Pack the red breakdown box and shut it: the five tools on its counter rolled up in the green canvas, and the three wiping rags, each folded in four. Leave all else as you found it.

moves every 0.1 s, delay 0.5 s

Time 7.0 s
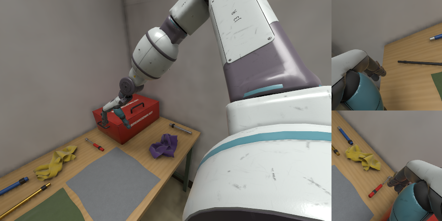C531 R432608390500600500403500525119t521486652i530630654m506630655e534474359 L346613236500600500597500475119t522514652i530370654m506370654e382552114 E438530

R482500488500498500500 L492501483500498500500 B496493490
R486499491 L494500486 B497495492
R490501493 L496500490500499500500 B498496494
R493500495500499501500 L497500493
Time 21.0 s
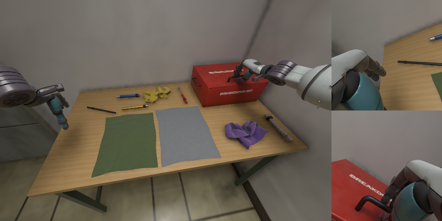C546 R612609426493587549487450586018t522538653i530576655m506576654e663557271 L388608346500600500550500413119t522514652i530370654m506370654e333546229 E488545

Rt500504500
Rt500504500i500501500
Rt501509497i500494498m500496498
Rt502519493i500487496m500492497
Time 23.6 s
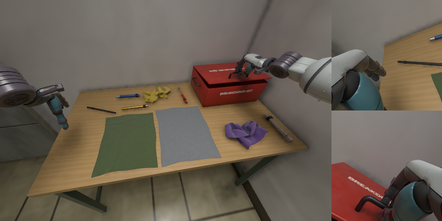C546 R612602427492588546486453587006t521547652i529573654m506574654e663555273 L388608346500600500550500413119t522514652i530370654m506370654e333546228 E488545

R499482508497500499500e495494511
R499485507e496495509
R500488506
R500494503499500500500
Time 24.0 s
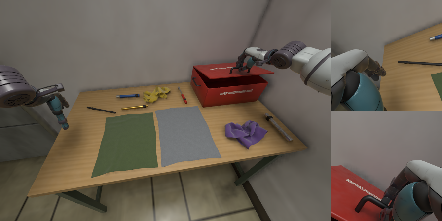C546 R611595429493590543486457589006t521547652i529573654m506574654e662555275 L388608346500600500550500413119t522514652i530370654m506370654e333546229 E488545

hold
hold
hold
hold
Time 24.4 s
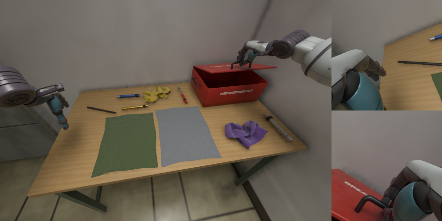C546 R611588432494592540486460591006t521548652i529574654m506574655e660553279 L388608346500600500550500413119t522514652i530370654m506370654e333546229 E488545

R500495503
R500490506499500500500
R499483511498500500500
R499480513497501499500
R498479515497501499500
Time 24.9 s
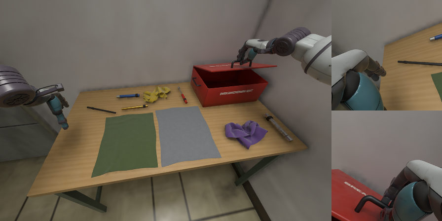C546 R611587432494592538486461591006t521548652i529574654m506574655e659553280 L388608346500600500550500413119t522514652i530370654m506370654e333546228 E488545

R498480516497500499500t502524490i500482493
R498480517497500499500
R498481518497501499500
R498481519497501499500
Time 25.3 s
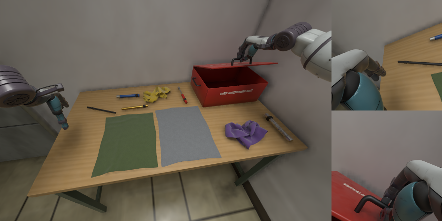C546 R611583435494593537485463592006t521548652i529574654m506574655e658553283 L388607346500600500550500413119t522514652i530370654m506370654e333546229 E488545

R498483520497500499500
R498484521497500499500
R498485521497500499500
R498486522497501499500
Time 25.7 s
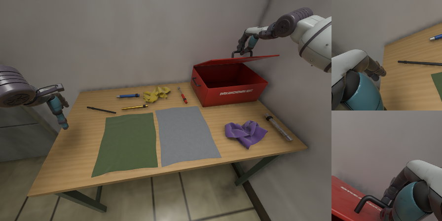C546 R610575441495595532485468594006t521548652i529574654m506574655e653553291 L388607346500600500550500413119t522514652i530370654m506370654e333546229 E488545

R498487523497501499500
R498488523497501499500e476488525
R498489524497500499500e474488524
R498490524497500499500e473486523
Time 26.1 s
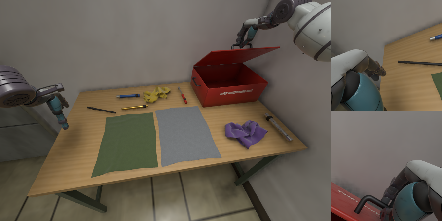C546 R609568448496596527485473595006t521548652i530574654m506574655e646551301 L388607346500600500550500413119t522514652i530370654m506370654e333546229 E488545

R498491524497501499500e471487523
R498493521498501499500
R499496516
R500499510499500499500
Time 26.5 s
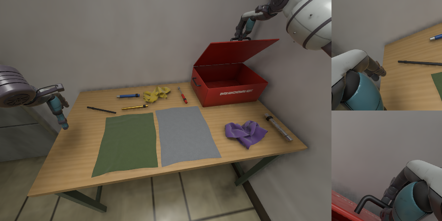C546 R607562456496598522485478596006t521548652i530574654m506574655e637548311 L388608346500600500550500413119t522514652i530370654m506370654e333546229 E488545

hold
R502502502
hold
Rt503523491m500489494
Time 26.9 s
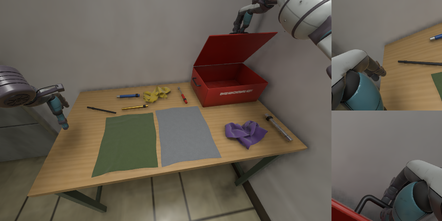C546 R606558464497598518485482597005t521548652i530574654m506574655e626542320 L388608346500600500550500413119t522514652i530370654m506370654e333546229 E488545

Rt501512496i500491497m500494497
Rt500501500i500499500m501500500
Rt500499500i500501500m500501500
Rm500501500
Rt500500499i500501500m500501500
Ri500502500m500502500
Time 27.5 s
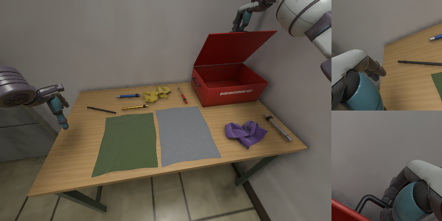C546 R606557465497598517484483597006t521548652i530574654m506575655e623541323 L388608346500600500550500413119t522514652i530370654m506370654e333546229 E488545

Rt500497500i500504500m500503500
Ri500502500
hold
Rt500500499i500499500
hold
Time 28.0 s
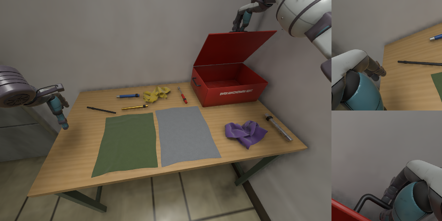C546 R606558465497598517485483597010t521546652i530576655m506576655e623541322 L388608346500600500550500413119t522514652i530370654m506370654e333546229 E488545

hold
hold
Rt500502500
hold
Rt500503500
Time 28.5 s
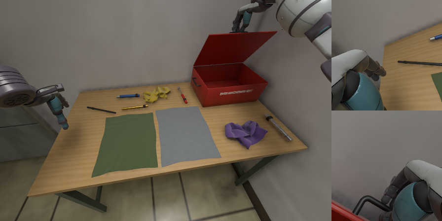C546 R606558465497598517485483597016t521542652i530578654m506579655e623541322 L388608346500600500550500413119t522514652i530370654m506370654e333546229 E488545

hold
hold
Rt500503499
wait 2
Rt500503499 L510497504502502501500
Rt500504499 L522493509504504502500
L536490515506507504500
L544488519508509504500e509499531
L549487521509510504500e511498535
L549486520509509504500e511499534
Rt500504499 L549487520509509503500e513501535
L548487521509509503500e514501535
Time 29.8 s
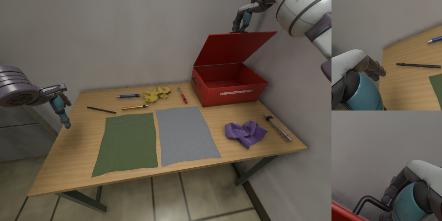C546 R606558465498598517485483597015t521543652i530577654m506579655e623541322 L392606347499600503547503412119t522514652i530370654m506370654e333546231 E488545

L548490521509509503500e516502536
L549489521509509502500e518502536
L549490521508509502500e519502536
L548490521508509501500e520503535
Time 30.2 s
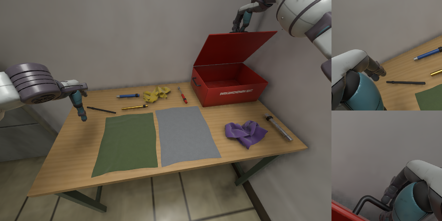C546 R606558465497598517485483597015t521543652i530577654m506579655e623541322 L410601355494599514536515408119t522514652i530370654m506370654e337546244 E488545

L548491521508508501500e520503534
L548492521508508501500e523504534
Rt501503499 L549492522508508501500e525504534
L548494522507508501500e526505533
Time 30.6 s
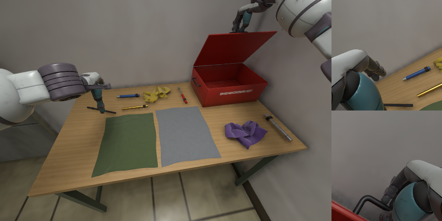C546 R606558465498598517485483597014t521543652i530577654m506579655e623541322 L429596364493596527524528407119t522514652i530370654m506370654e344547259 E488545

L548496522507508500500e527505532
L548496522507507500500e527505531
L548497522506507500500e529506530
L547498521506507500500e531507529
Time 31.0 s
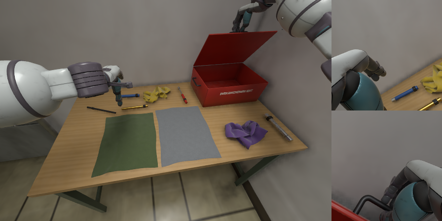C546 R606558465498598517485483597014t521544652i530577654m506579655e623541322 L449592373495592538512538408119t522514652i530370654m506370654e352547273 E488545

L546499521505506499500e529507526
L544501519505506499500e530507525
L544499518504505499500e529506523
Rt500503500 L544501517504505500500e530507522
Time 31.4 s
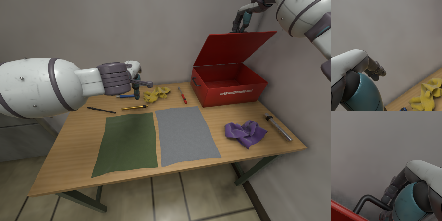C546 R606558465498598517485483597014t521544652i530577654m506579655e623541322 L468590382498589546503546411119t522514652i530370654m506370654e364549286 E488545

Rt500502500 L544500517504505500500e532506521
L544501517504505500500e532505520
L544500517504505499500e533505519
L545500516504505499500e533506518
